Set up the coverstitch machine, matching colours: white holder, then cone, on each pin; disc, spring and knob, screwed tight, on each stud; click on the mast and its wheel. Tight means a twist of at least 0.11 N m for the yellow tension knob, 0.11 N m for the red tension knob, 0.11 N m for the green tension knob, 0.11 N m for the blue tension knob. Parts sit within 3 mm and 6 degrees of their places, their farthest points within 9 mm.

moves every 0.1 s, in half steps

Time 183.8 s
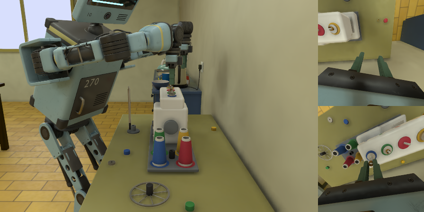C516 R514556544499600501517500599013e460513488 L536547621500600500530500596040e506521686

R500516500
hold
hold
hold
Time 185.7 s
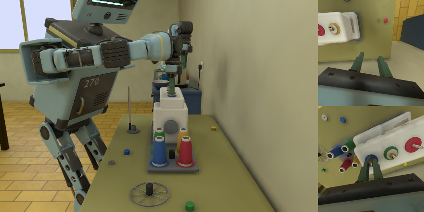C516 R514566543500600501517499599013e460519487 L536547621500600500530500595040e506521686

R500504500500500500513
hold
R500502500
hold
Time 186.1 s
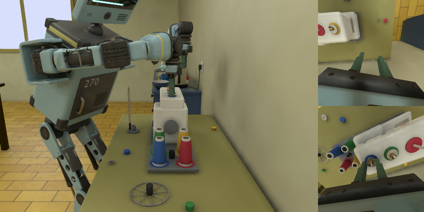C516 R514566543500600501517499599026e460519487 L536547621500600500530500596040e506521686

R500488500
R500470500
R488460496500500500516
R465460485e480472469
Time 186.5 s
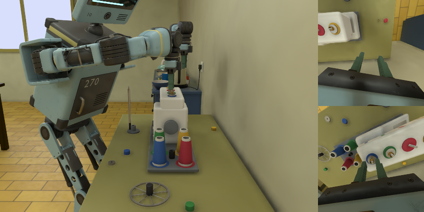C516 R512560543500600501517499599033e460516486 L536548621500600500530500596040e506521686

R440478471
R420504461
R410526459
R410536459
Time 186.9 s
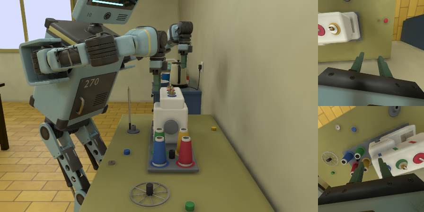C516 R495561534501600501517499599042e452515472 L536547621500600500530500595040e506521686

R412544458
R415550461
R421560465
R428570467501500502500
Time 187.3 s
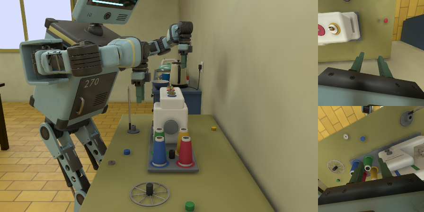C516 R477573526501600501517499599042e441522458 L536547621500600500530500595040e506521686

R438578472e458538460
R449586476
R457594482
R467596486
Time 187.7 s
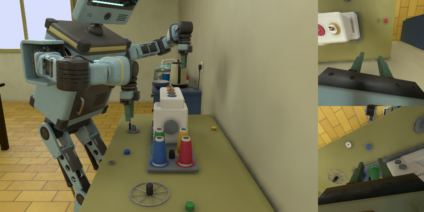C516 R467593521500600501517499599042e433532451 L536547621500600500530500596040e506521686

R477598489
R484600491
R490590495e493544505
R495576498
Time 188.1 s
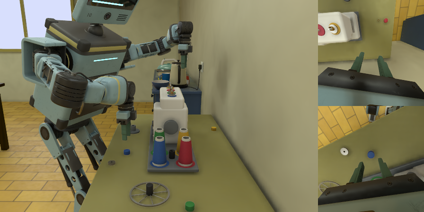C516 R464613519500600501517499598042e429544450 L536547621500600500530500596040e506521686

R500558500
R500538500
R500520500
hold
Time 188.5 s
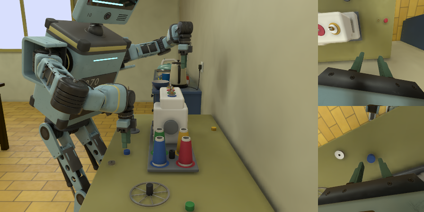C516 R464621519500600501518499598042e429549451 L536547621500600500530500595040e506521686

R500502500
hold
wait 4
R500520500
R500540500
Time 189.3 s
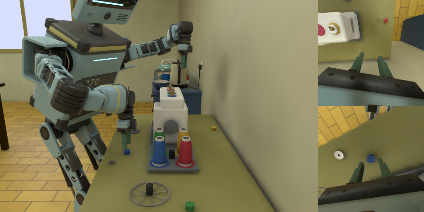C516 R464621519500600501518499598042e429550451 L536547621500600500530500596040e506521686

R500542500
R500532500
R500516500
hold
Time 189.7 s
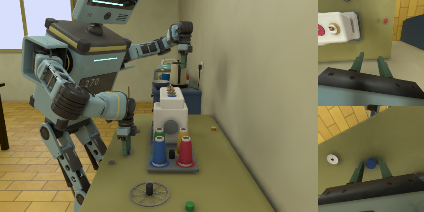C516 R464629519500600501518499598042e429553452 L536547621500600500530500596040e506521686

hold
R500500500500500500460
R500500500500500500460
R500500500500500500468
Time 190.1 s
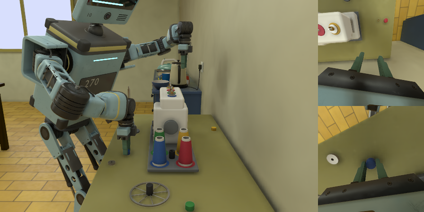C516 R464629519500600501518499598027e429553452 L536547621500600500530500595040e506521686

hold
hold
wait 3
R500480500
R500456500500498500500
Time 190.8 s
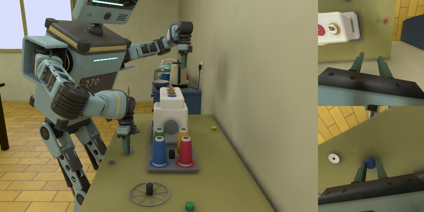C516 R464626519500600501517499598027e429553452 L536547621500600500530500595040e506521686

R503434501500496500500
R505416502500494500500
R513402506500492500500
R519398510500492500500
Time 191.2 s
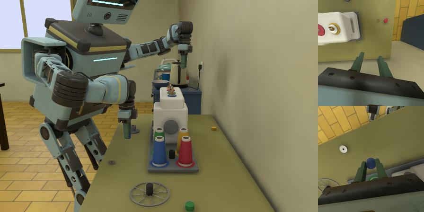C516 R466607520501600501512499599027e430543450 L536547621500600500530500596040e506521686

R526396514500492500500e528434511
R533400515499492503500
R544404520499492503500
R551410524500492500500
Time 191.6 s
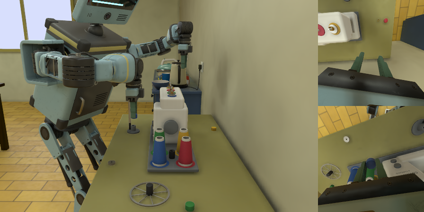C516 R474585524500600501506499600027e436530454 L536547621500600500530500596040e506521686

R559414527500492500500
R564420530500492500500
R572424533500492500500
R574430534499492498500
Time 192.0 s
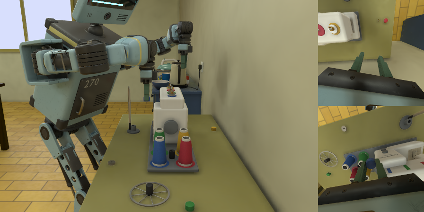C516 R488568531499600501500499600027e446521463 L536547621500600500530500596040e506521686

R580434537499492498500
R582438538499492498500
R582444538500494500500e540462575
R580452539499494498500
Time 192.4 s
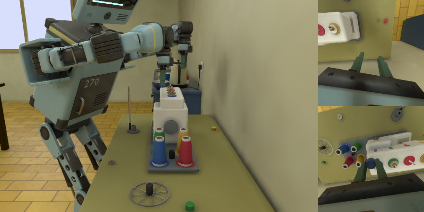C516 R505555540499600501494499600027e455513478 L536547621500600500530500596040e506521686

R567480531499494498500
R551508522499494498500
R527524509
R510524503
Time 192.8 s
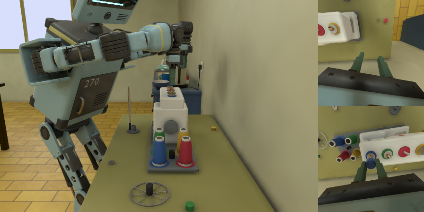C516 R514556544499600501491499600027e460512489 L536548621500600500530500595040e506521686

R500516500
hold
hold
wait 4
R502506499
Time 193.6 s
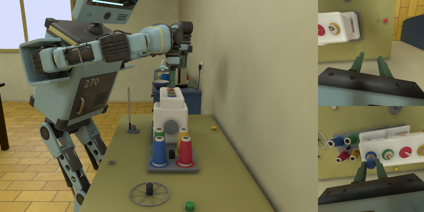C516 R514558544499600501491499600027e460513488 L536547621500600500530500595040e506521686

R504512499
R502516499
R500516500
R500514500
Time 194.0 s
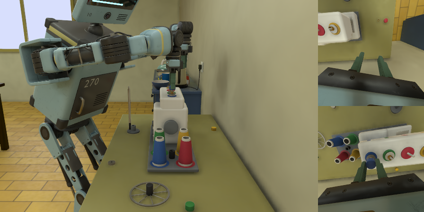C516 R514560544499600501491499600027e460515488 L536547621500600500530500596040e506521686

R499514498
R502510499
R502506499500500500500
hold
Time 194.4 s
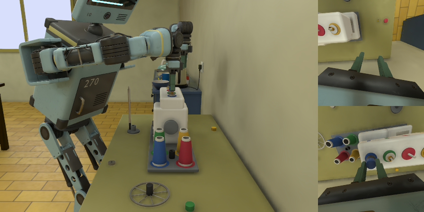C516 R514561544499600501491499600027e460516488 L536547621500600500530500595040e506521686

hold
R501506497500544500500
R501506497500588500500
R501506497500606500500
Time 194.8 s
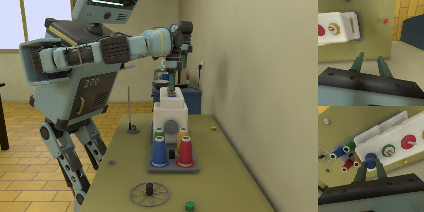C516 R514561544499600501531499595027e460515488 L536547621500600500530500596040e506521686

R501506497500608500500
R501506497500608500500
R501506497500608500500e497490499
R500506496500610500500
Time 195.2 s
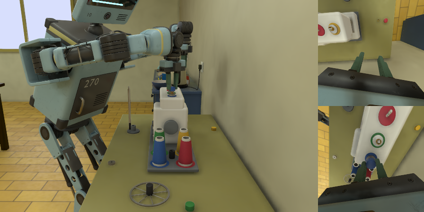C516 R514561544499600501590500544027e460513488 L536548621500600500530500595040e506521686

R500506496499610498500
R500506496499608498500
R500506496499608498500e495484498
R500506496499608498500
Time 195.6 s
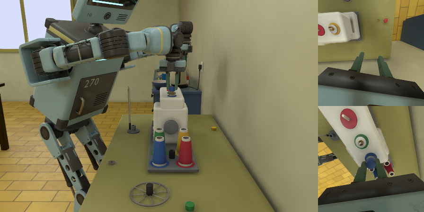C516 R514562544499600501594501466027e460511488 L536547621500600500530500596040e506521686

R499506496499610498500
R499506496499610498500
R499506496500608500500
R499506496500606500500
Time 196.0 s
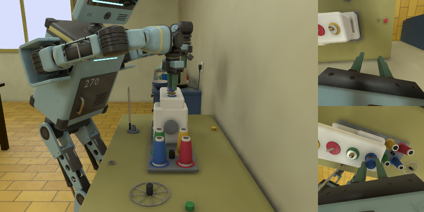C516 R514562544499600502541502409027e459508488 L536548621500600500530500595040e506521686

R499506496500608500500
R499506496500608500500e495478504
R499506496500608500500
R499506496500608500500
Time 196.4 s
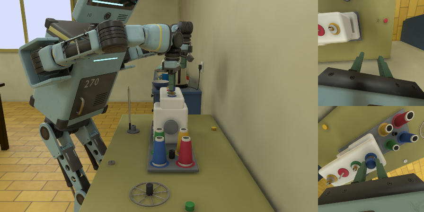C516 R514562544500600501463501407027e458504489 L536547621500600500530500596040e506521686

R499506496500608500500
R499506496500608500500
R499506498500606500500
R499506498500608500500
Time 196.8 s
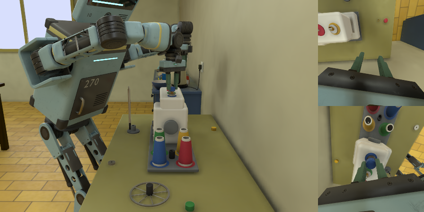C516 R514562544500600501408500462027e457501491 L536547621500600500530500596040e506521686

R499504498502608499500
R501504497502608499500e492476507
R501504497500600500511
R501504497500564500500
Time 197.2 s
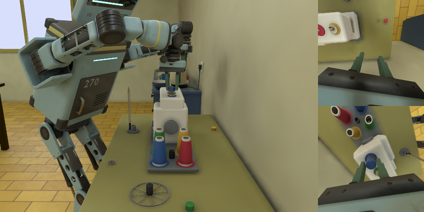C516 R514562544499600501406499534038e456496493 L536547621500600500530500595040e506521686

hold
hold
hold
hold
R500500500500456500500
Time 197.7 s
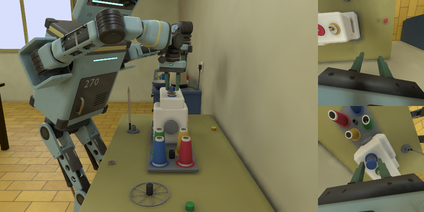C516 R514562544499600501406499535038e456496493 L536547621500600500530500595040e506521686

R499500498500412500500
R499500498500394500500
R500500500500394500500
R501500502500394500500
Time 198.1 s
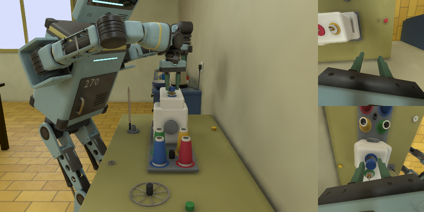C516 R514562544499600502409500459038e457500491 L536547621500600500530500595040e506521686

R500500500500394500500
R500500500500392500500
R500500500499394498500
R500502500499394498500
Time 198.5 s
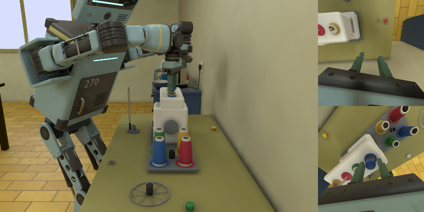C516 R514562543500600501466501406038e458505489 L536547621500600500530500595040e506521686

R500500500500394500500
R500500500498392501500
R500500500500392500500e502506499
R498502501500394500500
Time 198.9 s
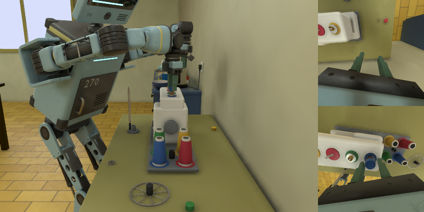C516 R514562543499600501535501407038e459507488 L536547621500600500530500596040e506521686

R500500500500394500500
R500502500500394500500
R500500500500394500500
R500500500500392500500
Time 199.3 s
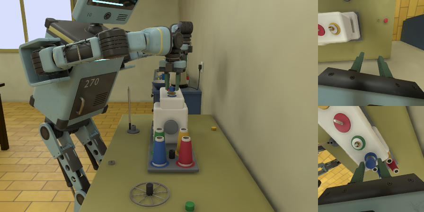C516 R514562543499600501595501470038e459511488 L536547621500600500530500595040e506521686

R500500500500394500500
R500500500500394500500
R500500500498392501500
R501500502500392500500
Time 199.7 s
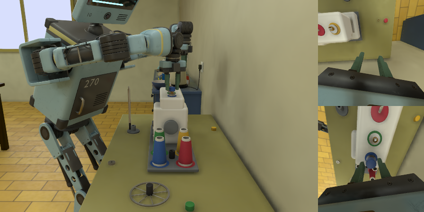C516 R514562543499600501588500548038e460513487 L536547621500600500530500596040e506521686

R501500502500394500500
R500502500500394500500
R500500500500394500500
R500500500500394500500
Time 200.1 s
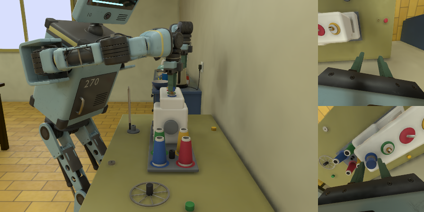C516 R514562543499600502527499596038e460516487 L536547621500600500530500596040e506521686

R500500500500394500500
R500500500500394500500
R500500500500400500500
R500502500498438501500
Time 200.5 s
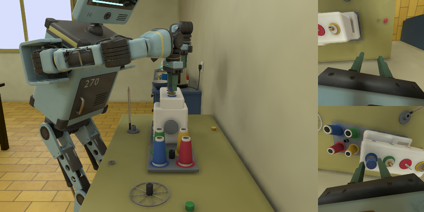C516 R514562543499600502455498589038e461518487 L536547621500600500530500596040e506521686

hold
R500500500
R500498500500500500463
hold
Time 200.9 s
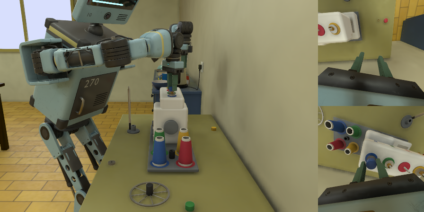C516 R514562543499600501452499588031e461518488 L536547621500600500530500596040e506521686

hold
hold
R499500498499508498500
R499500498499546498500
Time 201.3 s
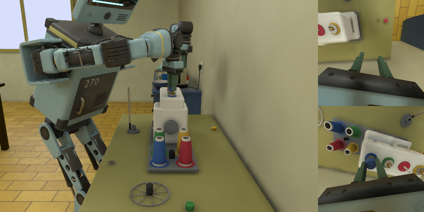C516 R514562544499600501457499590027e461518488 L536547621500600500530500596040e506521686

R499500498500586500500e497486499
R501500497500606500500
R501500497500608500500
R501500497500610500500
